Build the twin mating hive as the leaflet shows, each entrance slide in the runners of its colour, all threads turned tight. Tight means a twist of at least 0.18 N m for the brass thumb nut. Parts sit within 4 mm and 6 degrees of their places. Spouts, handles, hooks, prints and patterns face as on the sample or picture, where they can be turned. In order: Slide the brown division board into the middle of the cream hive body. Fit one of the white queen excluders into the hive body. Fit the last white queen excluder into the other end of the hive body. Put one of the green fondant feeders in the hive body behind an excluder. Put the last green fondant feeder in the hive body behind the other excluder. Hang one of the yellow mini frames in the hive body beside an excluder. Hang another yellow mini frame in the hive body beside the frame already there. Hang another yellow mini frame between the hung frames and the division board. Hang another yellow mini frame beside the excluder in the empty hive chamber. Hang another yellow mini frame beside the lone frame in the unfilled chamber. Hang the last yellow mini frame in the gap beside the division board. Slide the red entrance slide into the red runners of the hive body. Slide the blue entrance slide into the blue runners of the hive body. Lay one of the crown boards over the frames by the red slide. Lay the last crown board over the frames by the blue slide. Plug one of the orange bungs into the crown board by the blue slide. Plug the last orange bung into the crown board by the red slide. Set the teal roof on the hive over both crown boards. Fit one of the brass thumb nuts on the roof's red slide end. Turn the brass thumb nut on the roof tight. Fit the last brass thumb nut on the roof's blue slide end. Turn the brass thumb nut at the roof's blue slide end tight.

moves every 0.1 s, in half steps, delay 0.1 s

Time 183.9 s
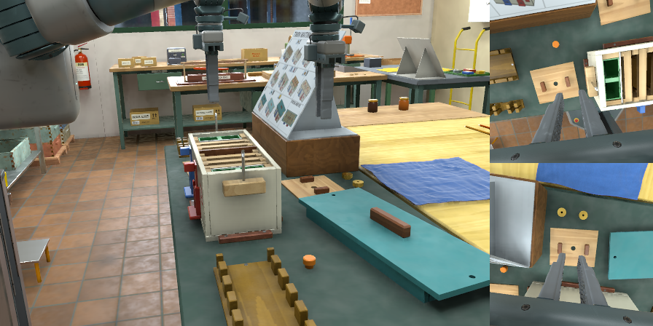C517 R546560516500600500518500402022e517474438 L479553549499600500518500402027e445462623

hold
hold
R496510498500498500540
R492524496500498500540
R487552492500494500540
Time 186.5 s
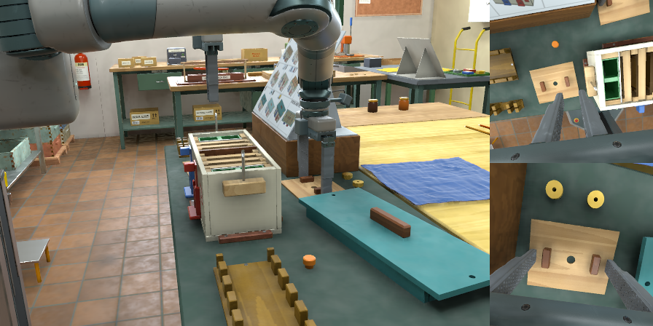C517 R541602513501600500527500404124e520496439 L479553549499600500518500402027e445462623

hold
R497498500500498500470
hold
hold
hold
R499490498
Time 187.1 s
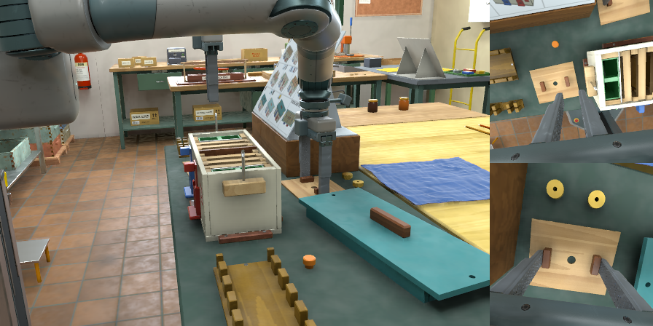C517 R541602513501600500528500404099e520497439 L479553549499600500518500402027e445462623

R499478498500502500493
R500450500
R498420501500500500504
R494390499
R492372496e491428484
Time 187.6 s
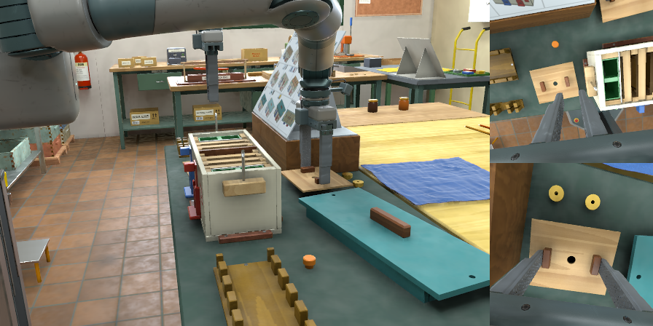C517 R541593513501600500527500404099e520493438 L479553549499600500518500402027e445462623

R482368486e487424472
R467372472500502500500e483424460
R447386455498504501500e480432443
R428406436500504503500e475440426
R413430423500504503500
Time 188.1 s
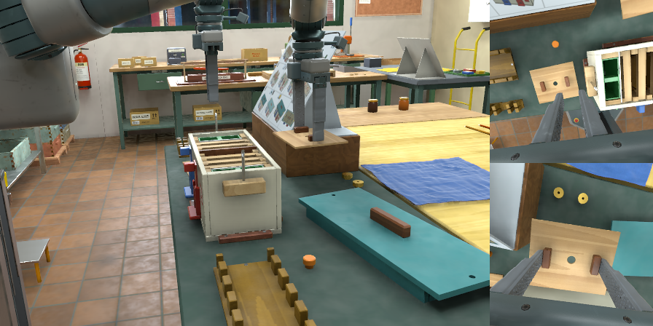C517 R533565507501600500526500403099e516474426 L479553549499600500518500402027e445462623

R403454413500506503500
R398474409498506501500
R395488409498506501500
R392494408498506501500e469492414
R392498408500506503500e465496412
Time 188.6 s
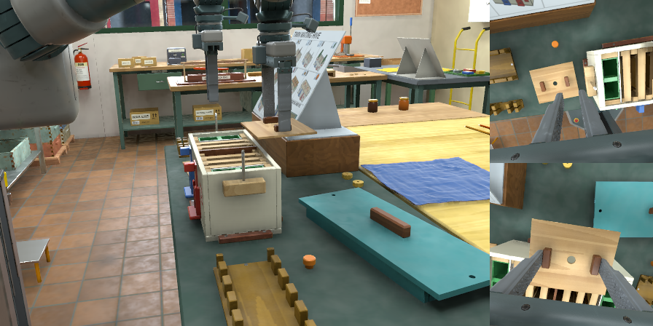C517 R514559490501600501522500403099e510469409 L479553549499600500518500402027e445462623

R396506410500506503500e465504419
R405520419e471516427
R425532436498504501500
R454536462
R478530484
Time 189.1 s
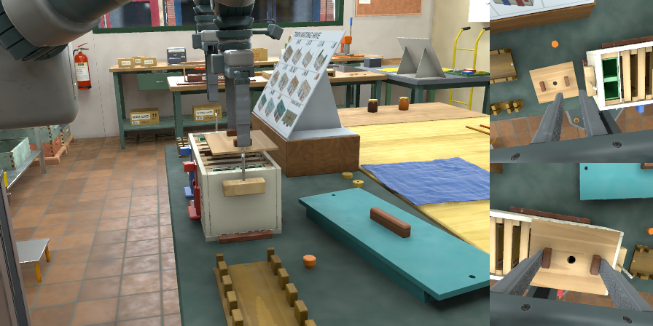C517 R494563472501600501519500402099e503471391 L479553549499600500518500402027e445462623

R490518497
hold
hold
hold
hold
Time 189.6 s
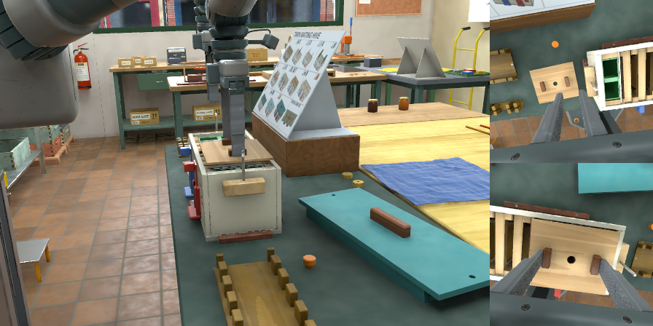C517 R493566471500600500518500402099e503472391 L479553549499600500518500402027e445462623

R498504501
R498510501
R496516501
R496518501
R496518501
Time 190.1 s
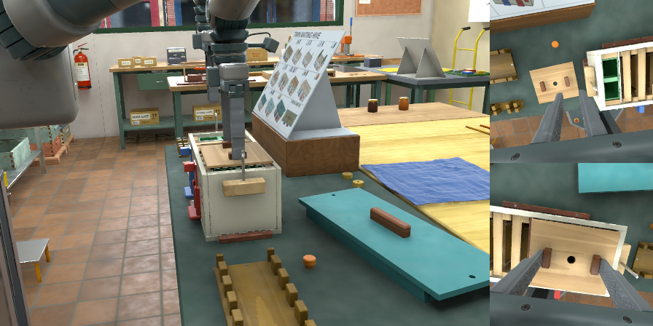C517 R493568471500600500518500402099e504473391 L479553549499600500518500402027e445462623

R498514501
R498508501
hold
hold
hold
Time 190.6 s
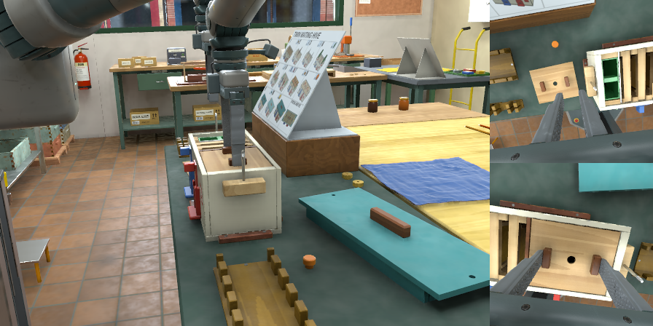C517 R493570471500600500518500402099e505475392 L479553549499600500518500402027e445462623

R496498501500500500515
hold
hold
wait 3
R498496501 L497496500
R498486501 L497486500
